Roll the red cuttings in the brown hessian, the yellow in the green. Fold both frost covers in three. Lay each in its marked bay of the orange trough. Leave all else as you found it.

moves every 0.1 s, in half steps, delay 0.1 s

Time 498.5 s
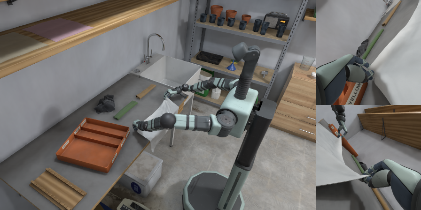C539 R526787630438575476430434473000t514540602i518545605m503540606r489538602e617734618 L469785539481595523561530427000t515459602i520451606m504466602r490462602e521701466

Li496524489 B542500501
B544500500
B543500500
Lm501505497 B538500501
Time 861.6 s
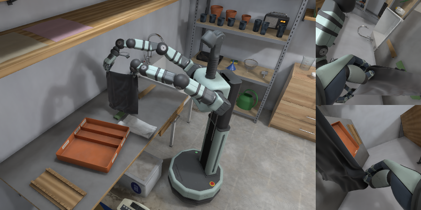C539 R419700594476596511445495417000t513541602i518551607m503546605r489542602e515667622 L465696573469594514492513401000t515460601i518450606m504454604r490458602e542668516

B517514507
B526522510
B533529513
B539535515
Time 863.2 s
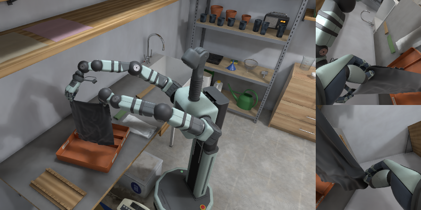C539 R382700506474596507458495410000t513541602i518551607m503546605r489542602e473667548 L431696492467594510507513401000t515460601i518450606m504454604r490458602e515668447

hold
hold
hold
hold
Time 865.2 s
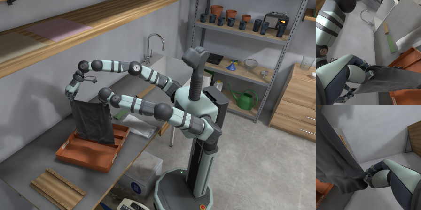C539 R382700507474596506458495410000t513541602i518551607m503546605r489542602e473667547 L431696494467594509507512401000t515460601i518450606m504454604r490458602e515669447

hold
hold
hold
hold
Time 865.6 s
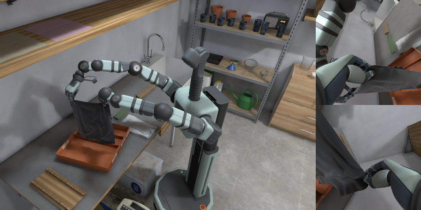C539 R382700507474596506458495410000t513541602i518551607m503546605r489542602e473667547 L431696494467594509507512401000t515460601i518450606m504454604r490458602e515669447

hold
hold
hold
hold
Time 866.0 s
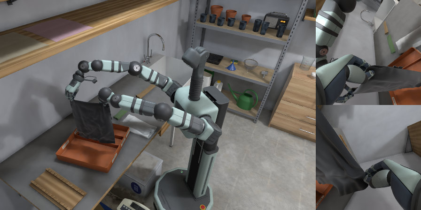C539 R382700507474596506458495410000t513541602i518551607m503546605r489542602e473667547 L431696494467594509507512401000t515460601i518450606m504454604r490458602e515669447

hold
hold
hold
hold
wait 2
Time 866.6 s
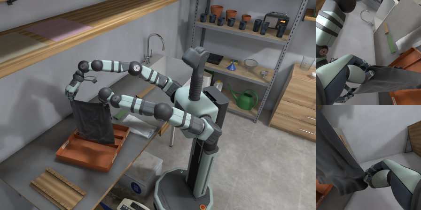C539 R382700507474596506458495410000t513541602i518551607m503546605r489541602e473667547 L431696494467594509507512401000t515460601i518450606m504454604r490458602e515669447

hold
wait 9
R507498507 L507498507
R508498514 L508498517
R508498520 L508498523
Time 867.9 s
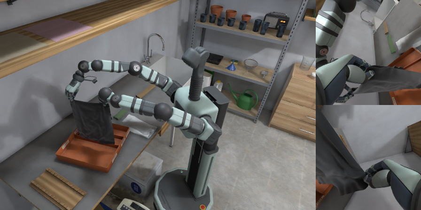C539 R383700507474596506458495410000t513541602i518551607m503546605r489542602e473667548 L431696494467594509507512401000t515460601i518450606m504454604r490458602e515668447

R508498520 L508500523
R508498517 L508500523
R508498514503498500500 L508498520
R506498509 L507498510501498501500
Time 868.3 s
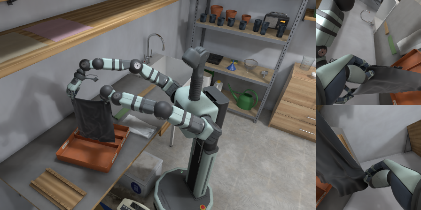C539 R383700512474596506458495410000t513541602i518551607m503546605r489542602e474666551 L432697499467594509507512401000t515460601i518450606m504454604r490458602e515668450

hold
hold
L506498497
hold
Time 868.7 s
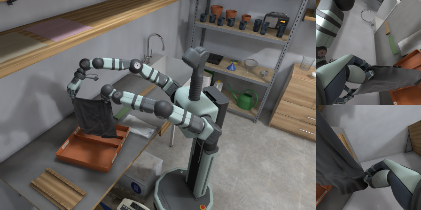C539 R383700513474596507458496409000t513541602i518551607m503546605r489542602e474666551 L432696501467594509507513401000t515460601i518450606m504454604r490458602e515667450

hold
hold
R507498499 L506498497
hold
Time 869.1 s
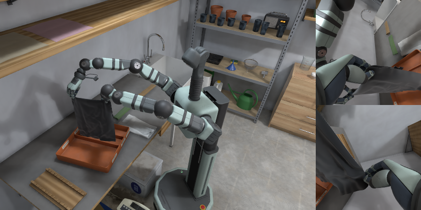C539 R383700513474596507458496409000t513541602i518551607m503546605r489542602e474666551 L432696501467594509507513401000t515460601i518450606m504454604r490458602e515667450

hold
hold
hold
hold
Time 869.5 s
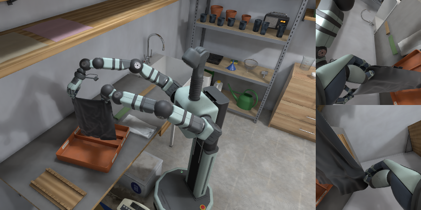C539 R383700513474596507458496409000t513541602i518551607m503546605r489542602e474666552 L432696501467594510507513401000t515460601i518450606m504454604r490458602e515667450

hold
R504504499 L506504500
R504516499e496526496 L507516499e496526504
R506534500e496544496 L506532497e496546504
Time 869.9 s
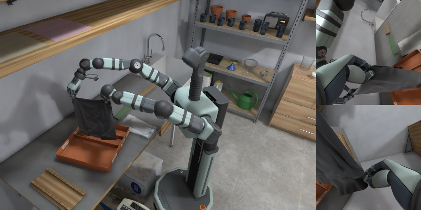C539 R383700513474596507458496409000t513541602i518551607m503546605r489542602e474666552 L432697501467594510507513401000t515460601i518450606m504454604r490458602e515667450

R506546500e496552496 L503546497e494554503
R504550499e494550500 L504552499e494550500
R506546497e496548499 L504548499e496548501
R507540499e496548496 L504540499e496548501
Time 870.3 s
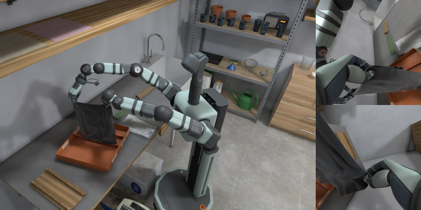C539 R383711513475596507458496409000t513541602i518551607m503546605r489542602e474676552 L432708501467594509507512401000t515460601i518450606m504454604r490458602e515678450

R507530499e494548491 L507530499e496548504
R506516500e495540489 L507516499e496540504
Re495522489 Le496522504
hold
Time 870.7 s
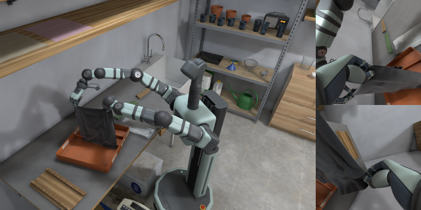C539 R383717513475596507458496409000t513541602i518551607m503546605r489542602e474683552 L432713501467594510507513401000t515460601i518450606m504454604r490458602e515685450

hold
hold
hold
hold
hold
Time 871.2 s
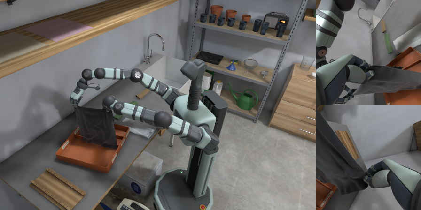C539 R383717513474596507458496409000t513541602i518551607m503546605r489542602e474683552 L432713501467594509507513401000t515460601i518450606m504454604r490458602e515684451

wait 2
R504500493499502501500 L503500492499500501500
R502502487499502504500 L500502486497500500500
R500504480499502504500 L499506479497500500500
R499506476497502506500 L498508475497500500500
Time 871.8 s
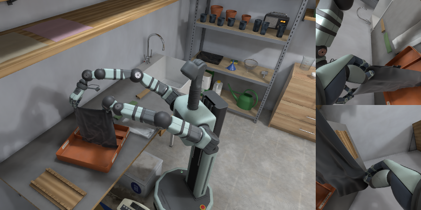C539 R383717511473596507457494410000t513541602i518551607m503546605r489542602e474682552 L431714499467594508507511401000t515460601i518450606m504454604r490458602e515685450

R496510473496502504500 L496510473496500501500
R498512475496500504500 L496514473496498501500
R496514476496500504500 L498516475496498501500
R498516477494500503500 L499518476496500501500
